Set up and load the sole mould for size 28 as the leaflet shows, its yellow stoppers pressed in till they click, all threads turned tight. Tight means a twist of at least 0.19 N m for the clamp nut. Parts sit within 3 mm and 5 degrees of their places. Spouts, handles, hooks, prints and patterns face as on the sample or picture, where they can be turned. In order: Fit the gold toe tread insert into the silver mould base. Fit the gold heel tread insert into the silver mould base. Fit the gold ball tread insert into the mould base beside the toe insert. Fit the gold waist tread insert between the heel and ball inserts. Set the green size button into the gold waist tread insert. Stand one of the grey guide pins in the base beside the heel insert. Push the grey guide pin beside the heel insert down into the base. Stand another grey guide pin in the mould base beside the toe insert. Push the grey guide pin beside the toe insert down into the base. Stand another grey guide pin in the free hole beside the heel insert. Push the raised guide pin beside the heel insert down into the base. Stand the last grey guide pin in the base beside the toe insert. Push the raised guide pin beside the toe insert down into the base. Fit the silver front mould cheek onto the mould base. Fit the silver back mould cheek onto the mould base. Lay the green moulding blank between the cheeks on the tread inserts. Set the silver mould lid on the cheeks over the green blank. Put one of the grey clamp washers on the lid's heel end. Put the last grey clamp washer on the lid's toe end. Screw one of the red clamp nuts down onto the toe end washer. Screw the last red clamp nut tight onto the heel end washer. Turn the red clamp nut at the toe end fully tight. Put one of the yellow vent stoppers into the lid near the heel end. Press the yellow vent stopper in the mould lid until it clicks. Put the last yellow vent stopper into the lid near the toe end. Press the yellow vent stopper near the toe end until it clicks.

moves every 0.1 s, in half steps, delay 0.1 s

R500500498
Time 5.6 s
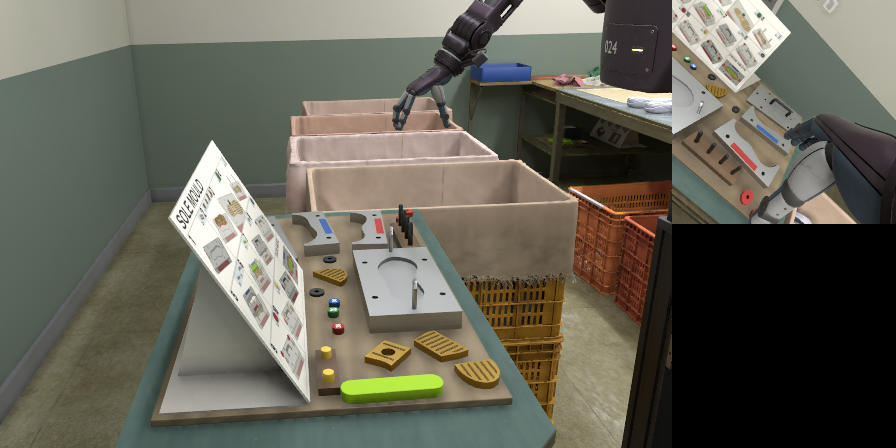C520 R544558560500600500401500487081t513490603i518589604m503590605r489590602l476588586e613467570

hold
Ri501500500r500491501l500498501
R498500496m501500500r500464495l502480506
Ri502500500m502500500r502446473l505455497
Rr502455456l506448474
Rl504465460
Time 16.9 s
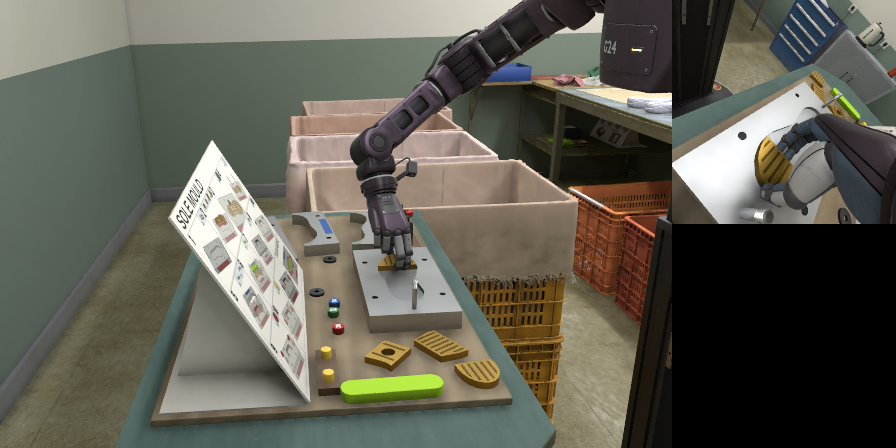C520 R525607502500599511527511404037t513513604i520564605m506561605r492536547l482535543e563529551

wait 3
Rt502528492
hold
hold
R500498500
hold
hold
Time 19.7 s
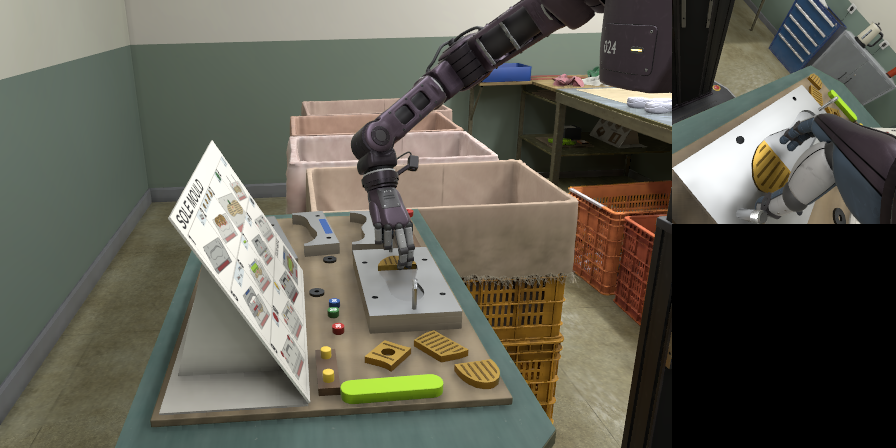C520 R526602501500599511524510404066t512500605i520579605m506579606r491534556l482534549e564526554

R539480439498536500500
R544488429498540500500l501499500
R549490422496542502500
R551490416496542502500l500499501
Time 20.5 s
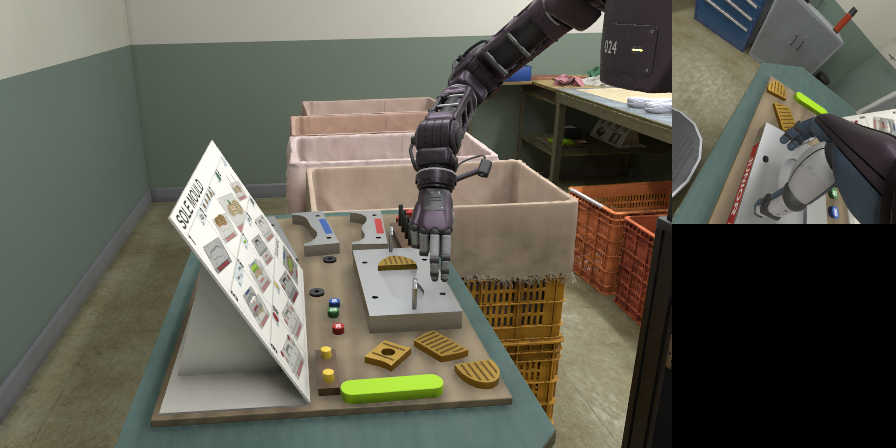C520 R542597470503600506472507404067t512500605i520579605m506579605r491534556l482532550e570537549

R510502399496544504500
R506504404498544504500
R508508408498544504500
R507512412498542502500
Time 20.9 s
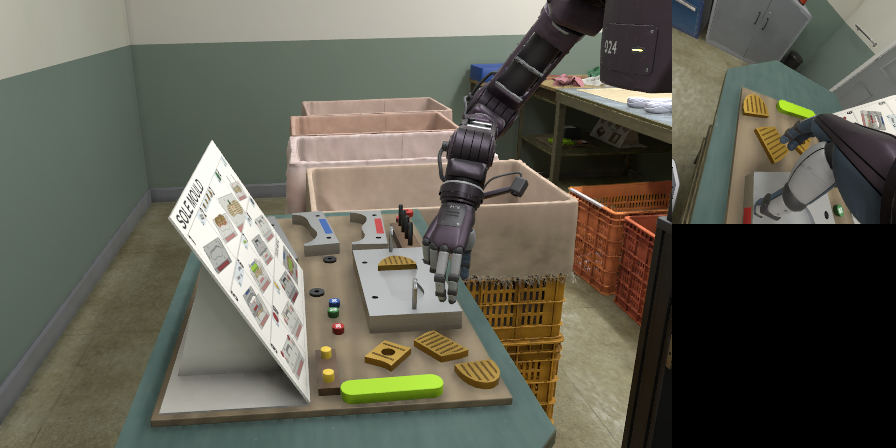C520 R543598451503600503446504416067t512500605i520579605m506579605r491534556l482532550e574552533

R509514416498542502500
R509516420498542504500
R508520422500544504500
R510524427500542504500
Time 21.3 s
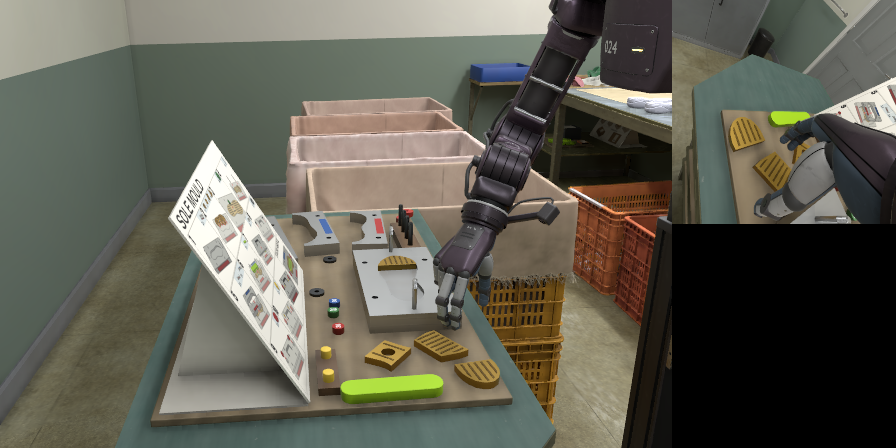C520 R545601435502600501424502435067t512500605i520579605m506579605r491534556l482532550e582563515

R509528435500538504500
R509532445500532504500
R505532460500522504500
R502528476500512502500
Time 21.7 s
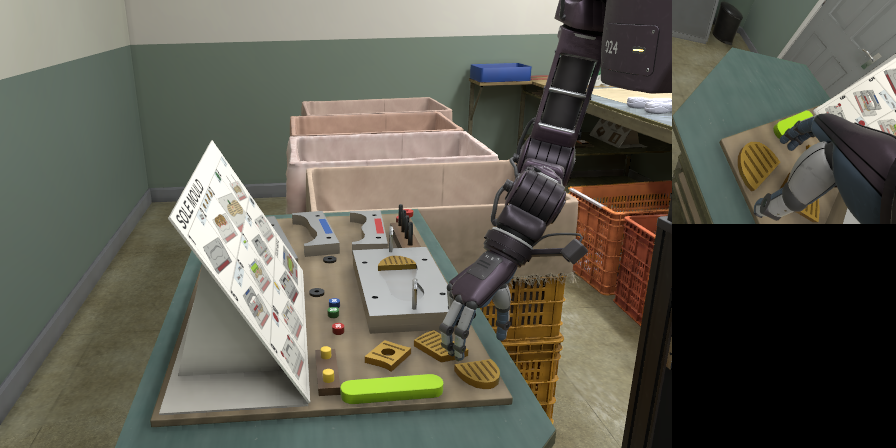C520 R546607425500600500412500453067t512500605i520579605m506579605r491534556l482532550e589566500

R501518490
hold
R500502500
hold
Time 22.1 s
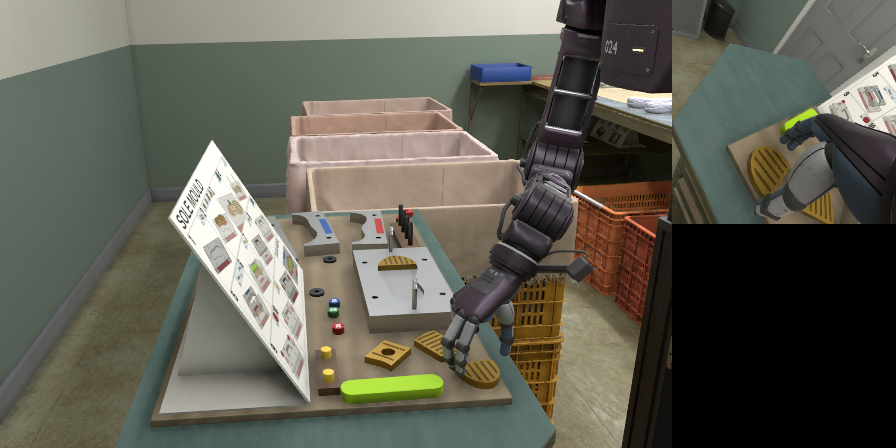C520 R546609423500600500411500455067t512500605i520579605m506579605r491534556l482532550e590566498

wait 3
R498502500
hold
R498502500500502500500
hold
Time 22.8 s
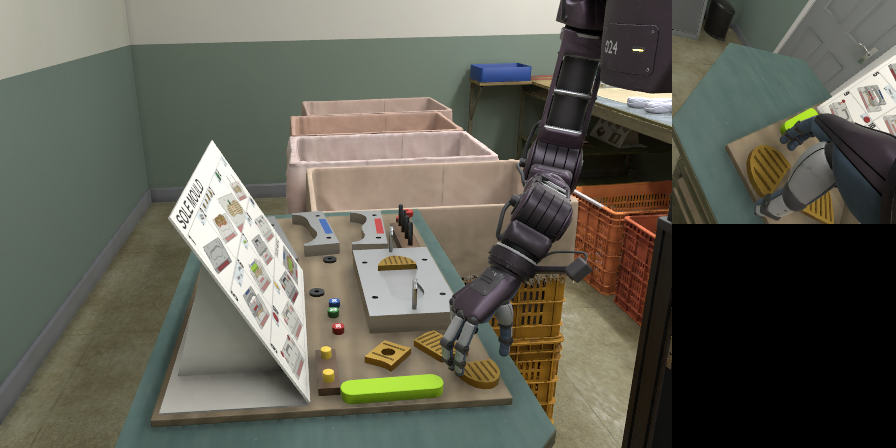C520 R546610424500600500411500455067t512500605i520579605m506579605r491534556l482532550e590566498

R500500498
hold
R500502498
R500510500
R500516500
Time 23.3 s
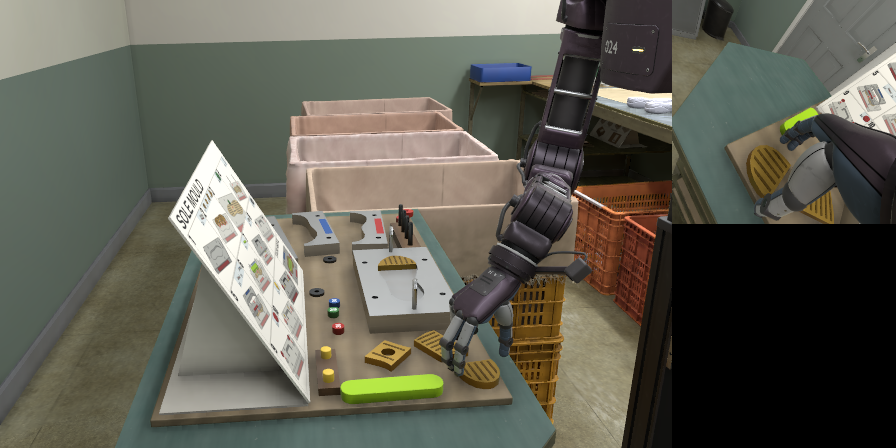C520 R546610424500600500411500455067t512500605i520579605m506579605r491534556l482532550e590566498

R500518500e496500504
R498514498
hold
hold
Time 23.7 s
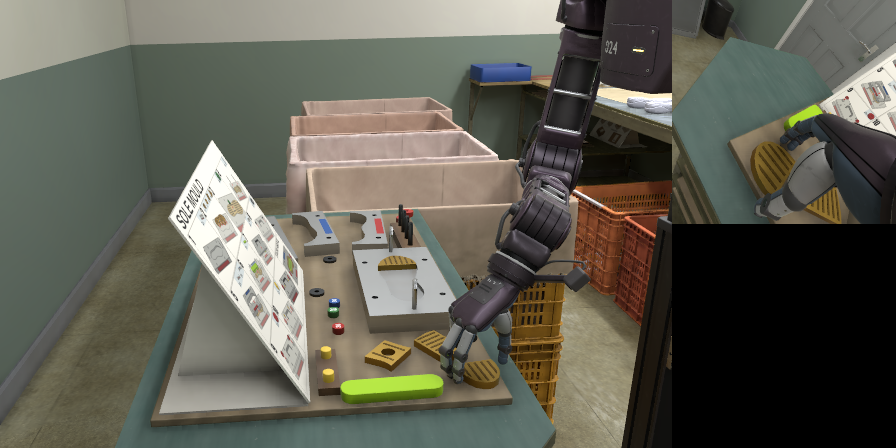C520 R545613424500600500411500455067t512500605i520579605m506579605r491534556l482532550e589566498

hold
Rt500504500i500496500m500496500
Rm500495500
Rt500504500i500495500
Rt500504500i500495500m500495500
Rt500504500m500495500
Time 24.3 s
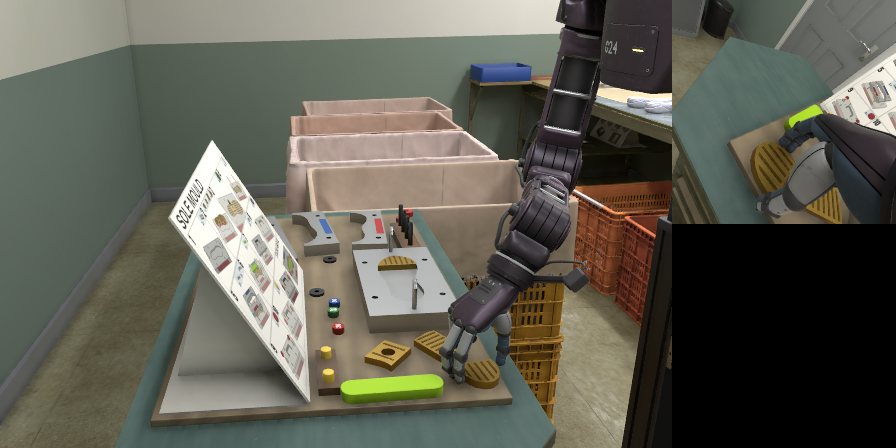C520 R545613424500600500410500455058t513503605i520575605m506574605r491534556l482532550e589566498

Rt500504500i500495500m500495500
Rt500504500i500495500m500495500
Rt500501500i500495500m500499500
Rt500504500i499499500m500498499
Rt501515499i499495500m500494499r500500498l501501498
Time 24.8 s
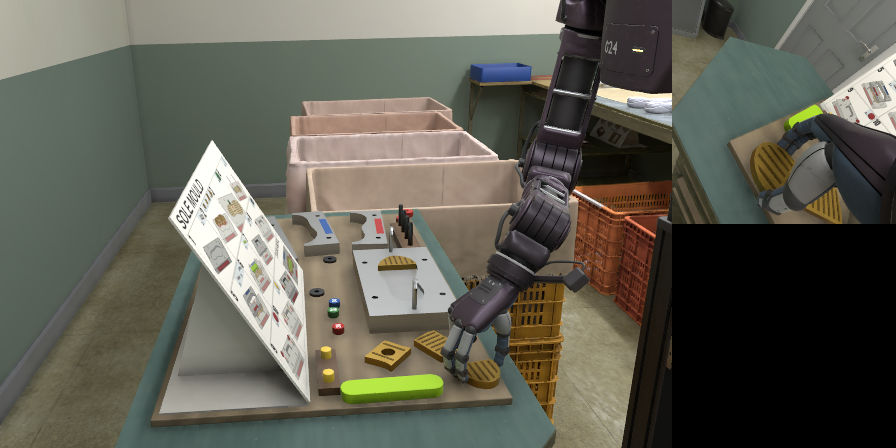C520 R545613424500600500410500455051t513506605i520569606m506569605r491534556l482532550e589566498

Rt502526496i499490499m499489497
Rt502529495i499487498m499487497r500500497
Ri499485498m499485497l501500498
Rt501528495i499484498r500500498
Rt501528494i499485498r500500498l500500498
Rr500500498l500500498
hold
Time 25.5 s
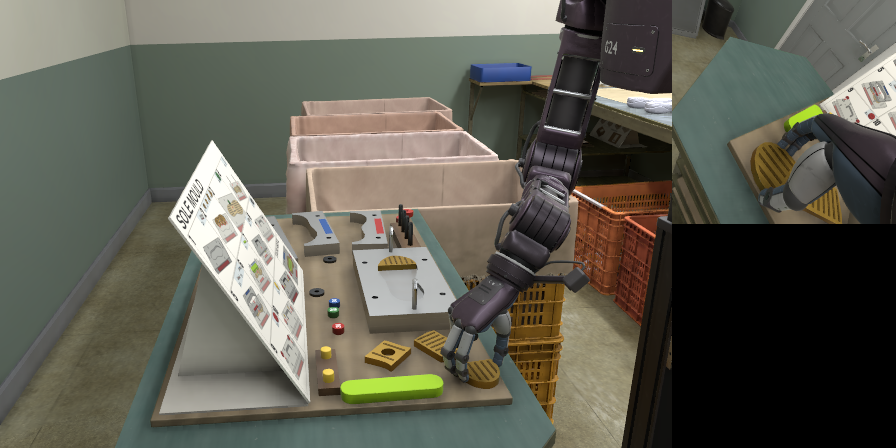C520 R545613424500600500410500455048t512508605i520568605m505568605r492534552l482533547e589566498

Rt502529494r500500498l500500498
R500492500
R502478500
R501460512r500501498l500501498
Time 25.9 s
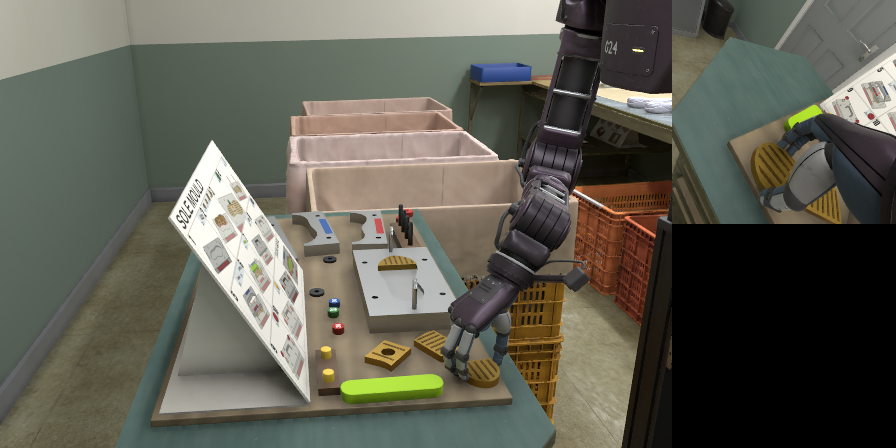C520 R546611424500600500410500456047t512508605i520568605m505568605r492533549l482533545e589566498

R499444534500502500500
R497438558500504500500
R496438578500504500500
R495444590500504500500e497486582
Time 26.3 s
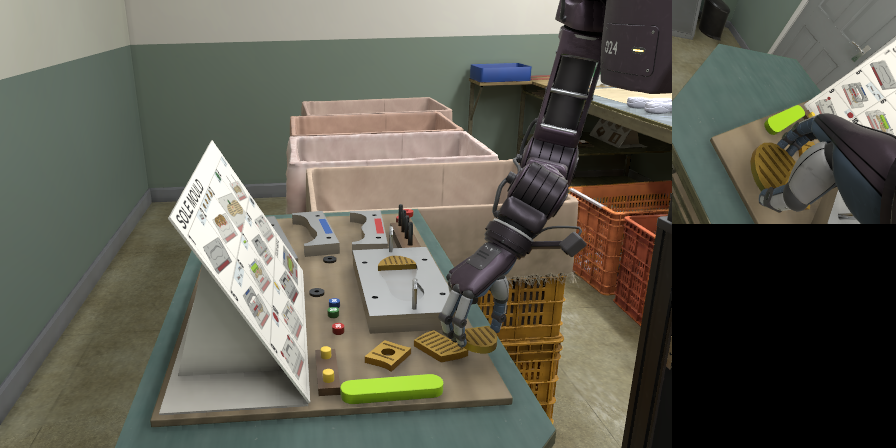C520 R545600433500600500410500457047t512508605i520568605m505568605r492534548l482534543e590566507

R494452598500504500500r500501499l500501500e497480590
R492462600
R490472601
R481482603
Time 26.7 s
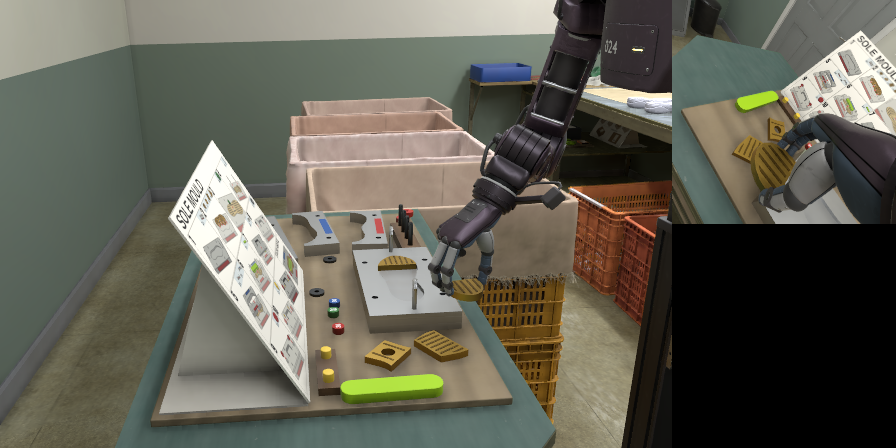C520 R544592453500600500409499459047t512508605i520568605m505568605r492535547l481535543e590561525

R470490600500502500500
R451502586500508500500
R432520565502514500500
R427538538502516500500e475488510
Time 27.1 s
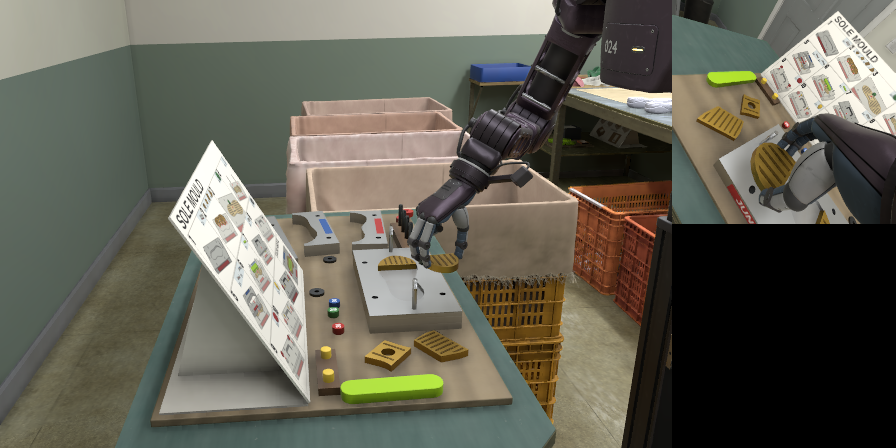C520 R536593470500600499407500463047t512508605i520568605m505568605r492535547l481535543e589554539

R441554515502514500500
R462554501500510500500
R484544497
R496526496
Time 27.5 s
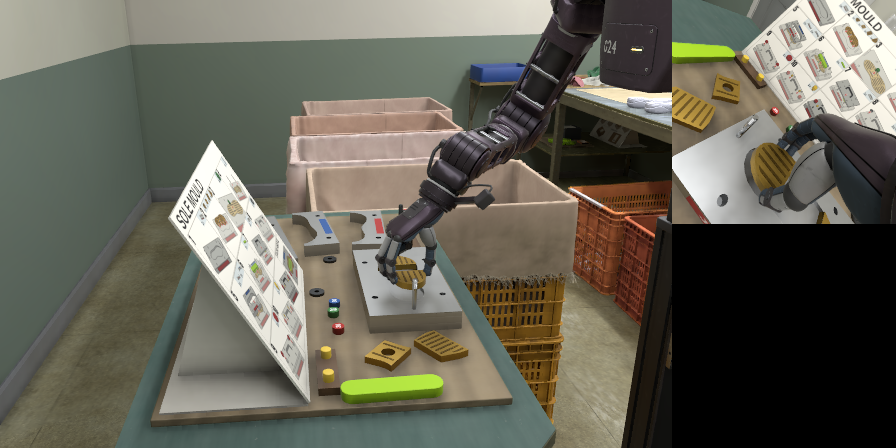C520 R527603472500600500405500469047t512508605i520568605m505568605r492535547l481535543e587555536

R502512498
hold
R500500498
hold
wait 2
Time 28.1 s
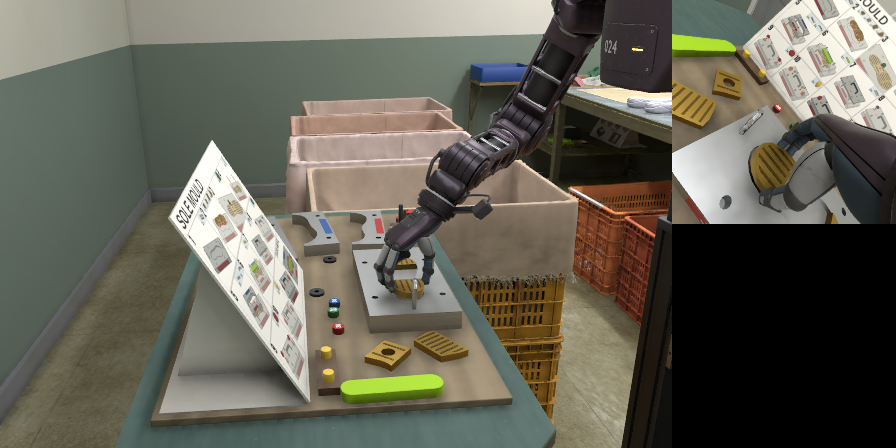C520 R527604472500600500405500469047t512508605i520568605m505568605r492535547l481535543e587555535

hold
R502498496
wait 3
R500502500
R500504500
hold
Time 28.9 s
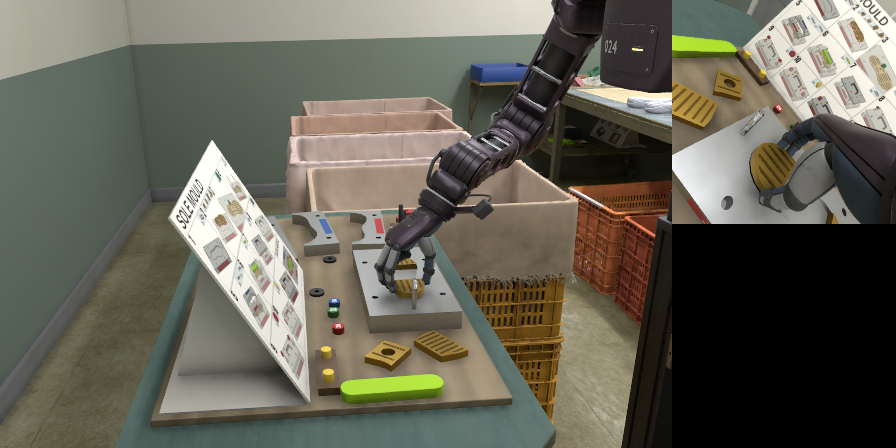C520 R527604472500600500405500469047t512508605i520568605m505568605r492535547l481535543e587556535

hold
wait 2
R500500498498500500500
R500502498
R500506500
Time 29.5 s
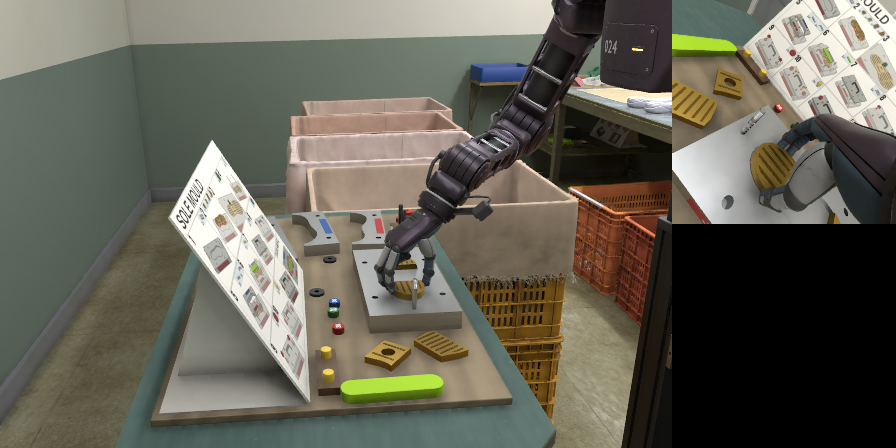C520 R527605472500600499405500469047t512508605i520568605m505568605r492535547l481535543e587555535

R500508500
R500506498
hold
R500498498
hold
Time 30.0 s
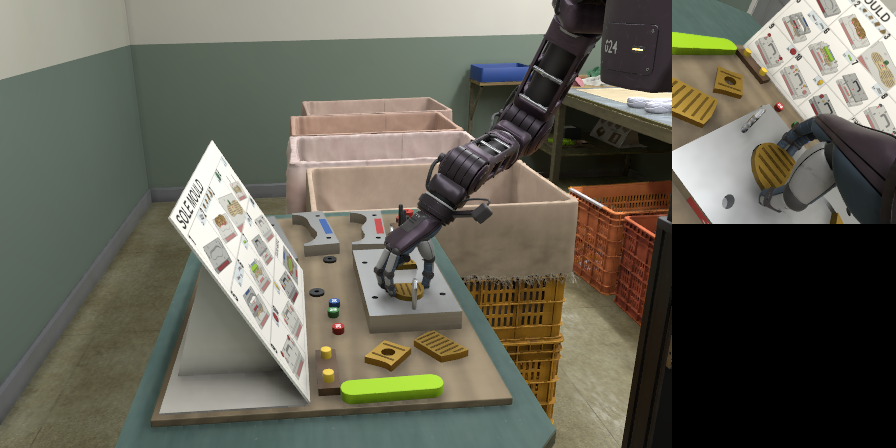C520 R527606472500600499405499469047t512508605i520568605m505568605r492535547l481535543e588556535

hold
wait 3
R500500496
hold
hold
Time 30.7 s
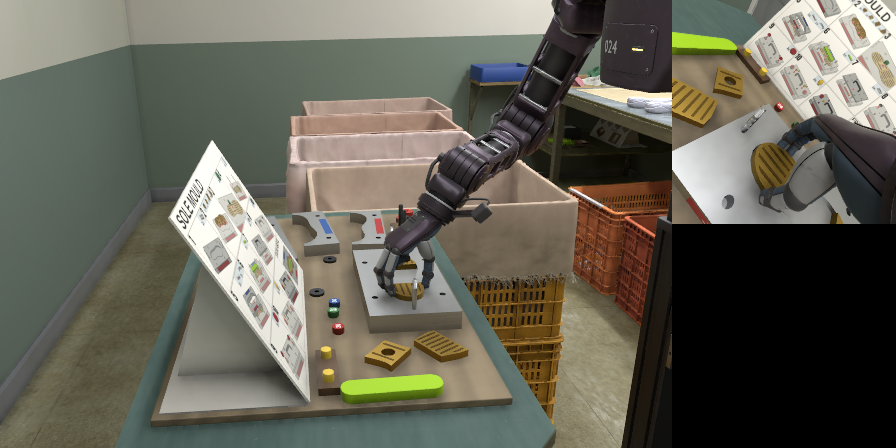C520 R527606472500600499405500469047t512508605i520568605m505568605r492535547l481535543e588556535

R502498496
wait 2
R500500498
Rt501515499i499493500m501493499
Rt500501500i500500501m500499500
Rt500498500i500502500m500502500
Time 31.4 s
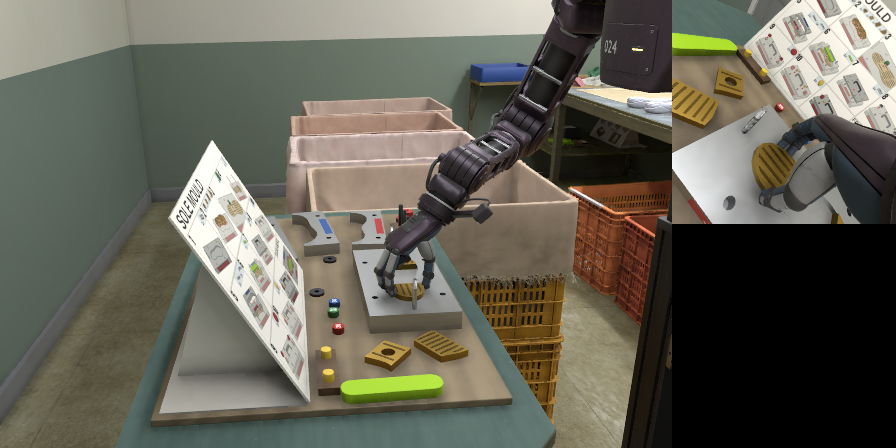C520 R527606472500600499405500469048t512508605i520569606m505569605r492535547l481535543e588556535

Rt500496500i500504500m499504500
Rt500492500i500508499m500509500r500500501l500500501
Rt500494500r500499505l501498504
Rt500497500i500504500m501504500r500499504l500499503
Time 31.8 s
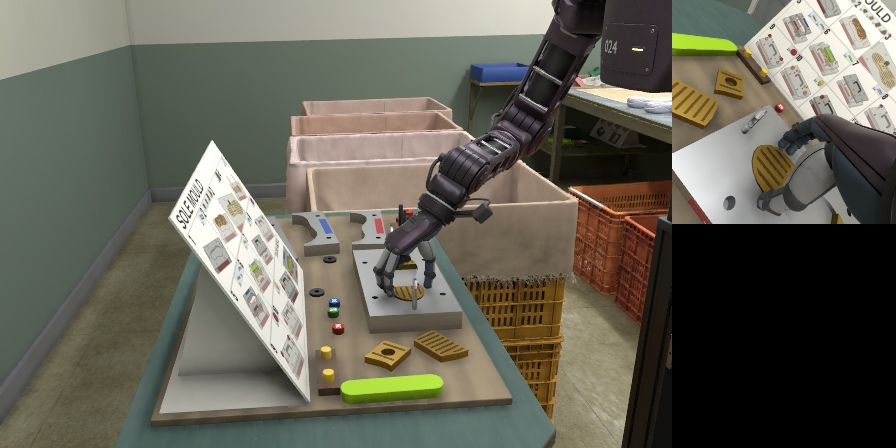C520 R527606472500600499405500469060t512502605i520575606m505575606r492535548l481535543e588556535

Rt500501500i500501500l501498504
Rr500500502l500500503
hold
Rr500500502l500500501
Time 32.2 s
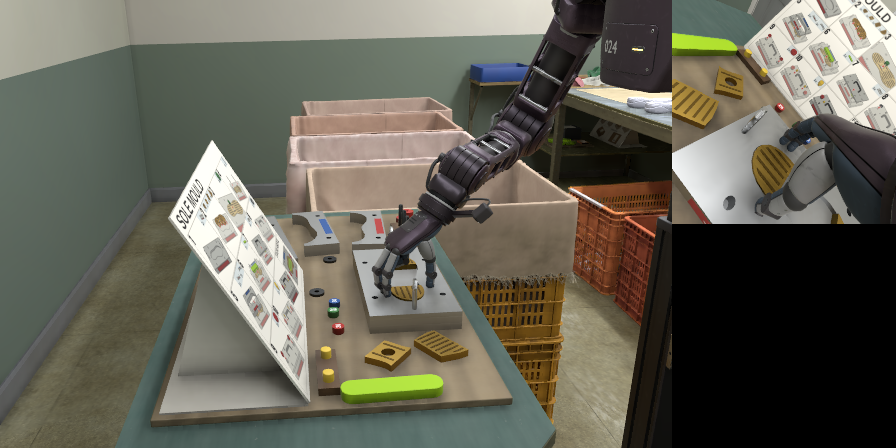C520 R527606472500600499405500469063t512501605i520577605m505577606r492534552l482533548e588556535

Rr500500502l500500501
hold
R500498498t501504500i500496500m500496500r500500502l501499502
R500486498l501499501
R498472494
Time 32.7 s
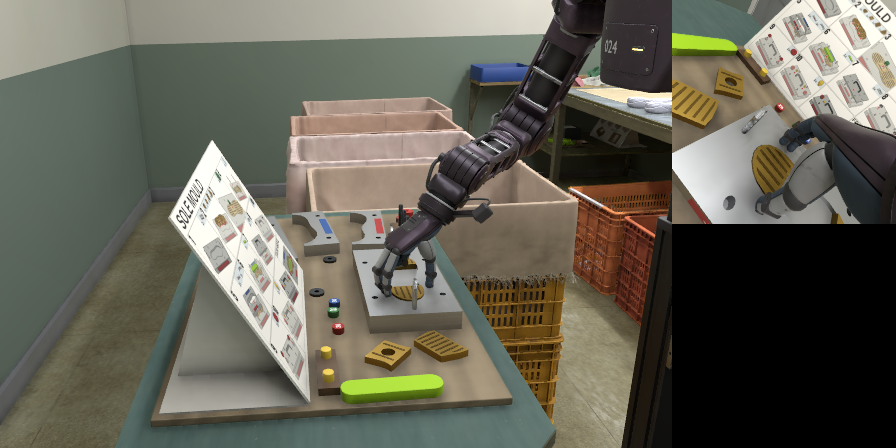C520 R527605472500600499405500469058t513504605i520574605m505574606r492534555l482533550e587556535

R494466471502496500500t500509500i500495500m500495499l500500499
R490468445502492500500t500500499i499500500m500499500l500501500
R500466422500490500500t500499500i500501500l500501500
R511464415500490500500t500497500i500502500m500502500l500500501
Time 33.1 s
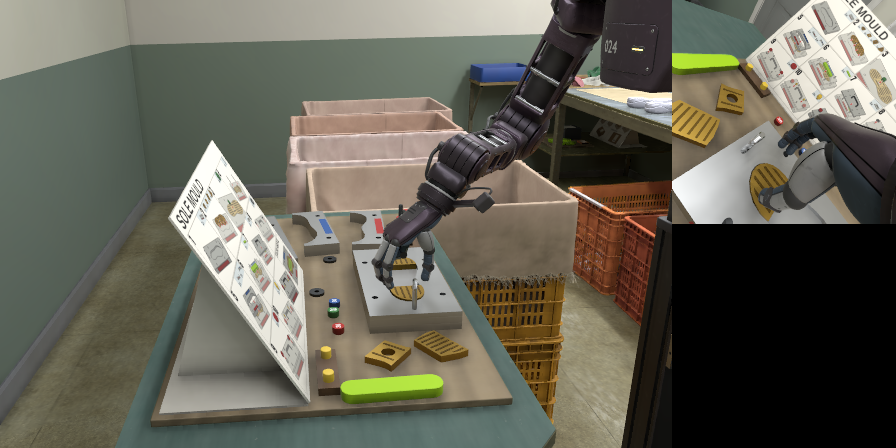C520 R526599463500600500406500466053t513507604i520572605m505572605r492534555l482533550e583558529

R517472411500486500500
R515488413500480500500
R521520421500474500500
R528544434502470500500
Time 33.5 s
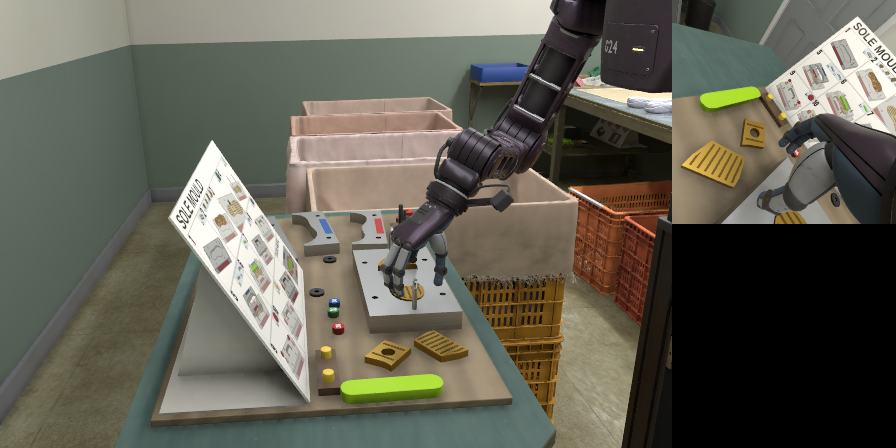C520 R529596447500600500411500454055t513506605i520573605m505573605r492534555l482533550e580561518

R532558450502474500500e499504482
R529558466500480500500
R520548482
R511534491
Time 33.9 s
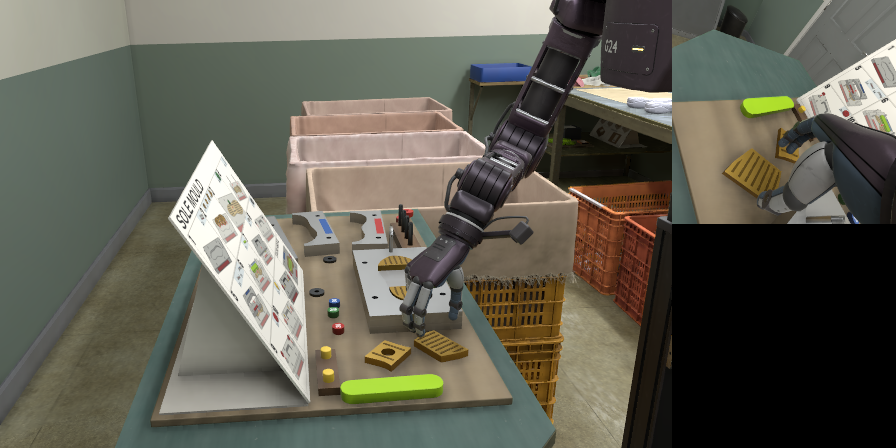C520 R534607440500600500418500443055t513506605i520573605m505573605r492534555l482533550e580562515

R504518496500498500500
hold
hold
hold
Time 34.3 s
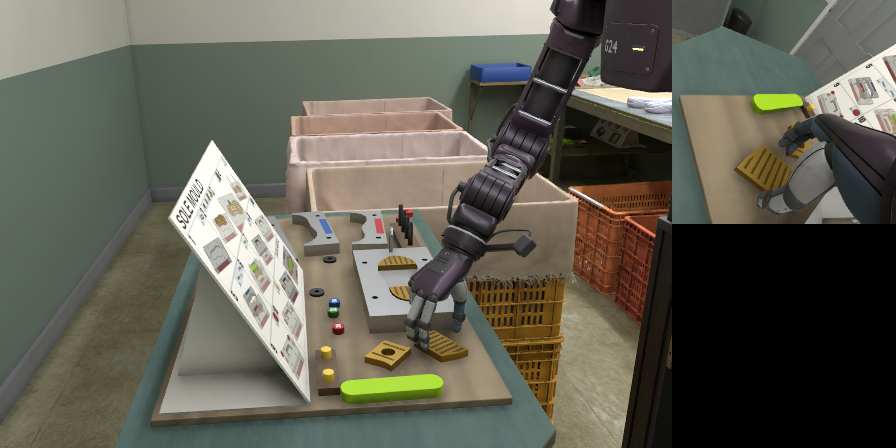C520 R535609440500600500419500442055t513506605i520573605m505573605r492534555l482533550e581562515

R500508498
R500516498
R500520498
R500516498
hold
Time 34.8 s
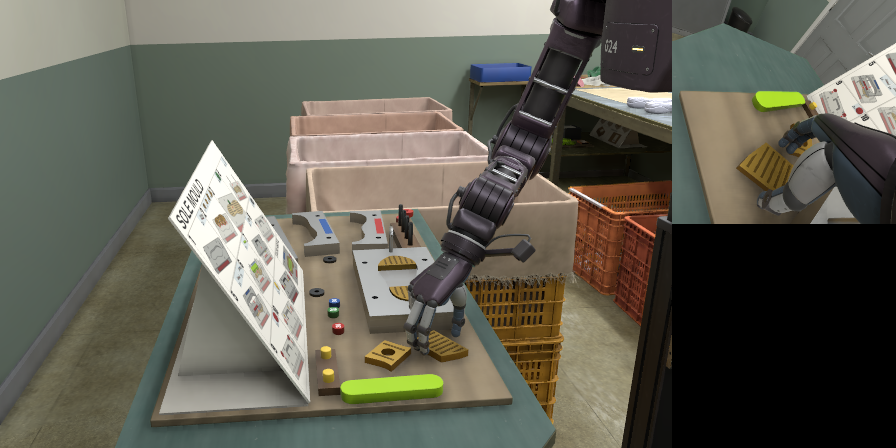C520 R535612440500600500419500442055t513506605i520573605m505573605r492534555l482533550e581562515

hold
hold
Rt500505500i500496500m500495500
hold
Ri500496500m500495500
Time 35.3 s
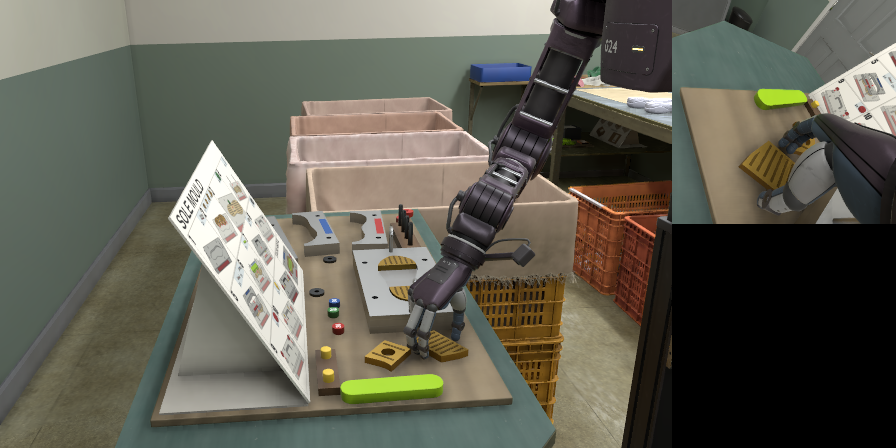C520 R535613440500600500419500442051t513508605i520571605m505571605r492534555l482533550e581562514

Rt500504500i500495500m500495500
Rt500504500i500495500m500495500
Rt500504500i500495500m500495500
Rt500504500i500495500m500495500
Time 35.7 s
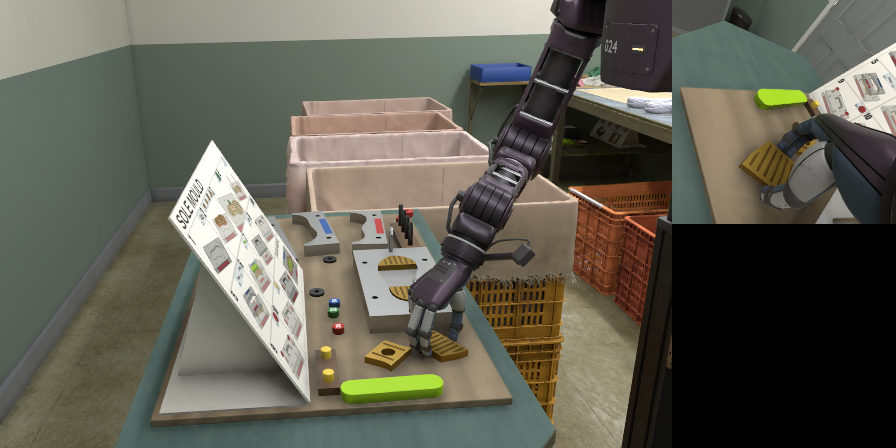C520 R535613440500600500419500442041t513512605i520566606m505565605r492534555l482533550e581562514

Rt500499500i500497500m500501500
Rt500510499i500496499m500496499r500500499l500500499
Rt501521495i499492498m500492497r500500497l500500498
Rt502529492i499488497m499487496l501500498
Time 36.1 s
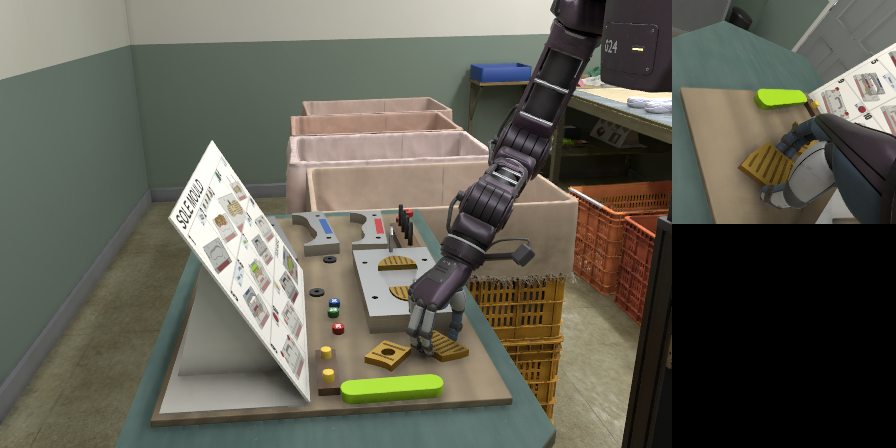C520 R535613440500600500419500442038t513513605i520564605m506564605r492534554l482533550e581562514

Ri499487497l501500498
R500500498t502527493i499485497m499485496r500500498l501501498
Rr500500498
Rr500500498l500500498
hold
R500490498m500486496r500500498l500500498
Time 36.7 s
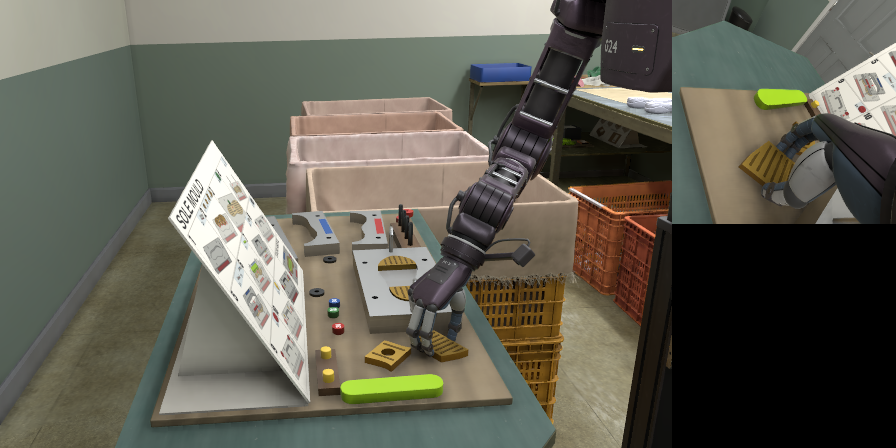C520 R535613440500600500419500442036t513514605i520563605m505563605r492534551l482533546e581562514

R500474498
R500448494500494498500
R501424488502484498500t503528492i498486497r500501498l500501498
R499408486502472496500
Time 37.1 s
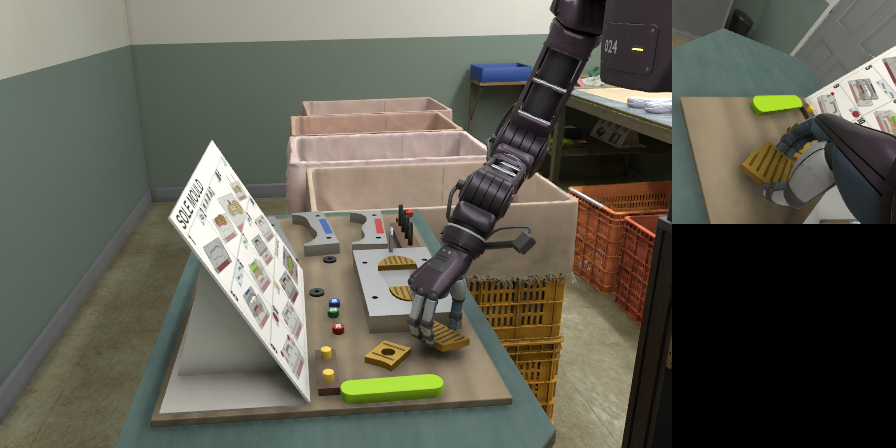C520 R535602438501600501423501437036t513514605i520563605m506563605r492534548l482534544e579561515

R498408494504464494500
R495422516504460494500
R493440542506458495500r499501499l500501499
R488460569506458495500
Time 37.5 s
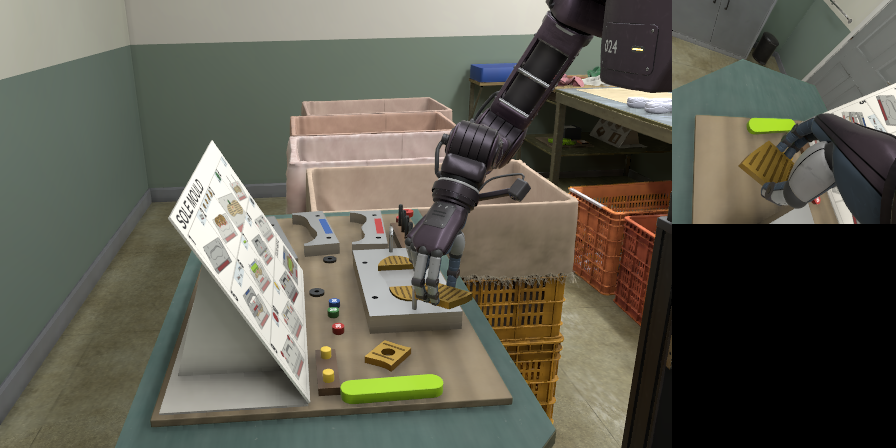C520 R534589441503600504439505421036t513514605i520563605m505563605r492535547l482535543e568555521

R485474589506458495500
R483488603506458497500
R481500607506458497500
R481514609506458497500
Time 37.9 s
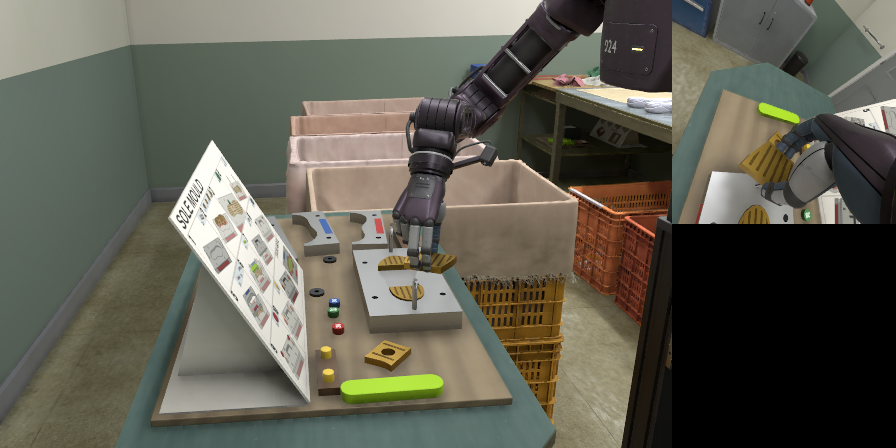C520 R531587460504599509463510408036t513514605i520563605m505563605r491536547l482535543e564543538

R479524605508460497500
R482532597508460499500
R482538595508458499500
R483542585506462500500
